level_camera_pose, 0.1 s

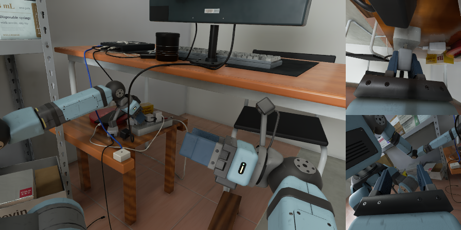R 44 190 369, -92 -20 33, 26 29 92, 60. L -129 372 928, 45 78 43, -68 -1 73, 25. Camera 444, 1 36 93, 100 -4 0
R511548342408480533526529592060 L468593482545578543432499573025

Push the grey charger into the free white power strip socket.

L468593483545578543432499574000
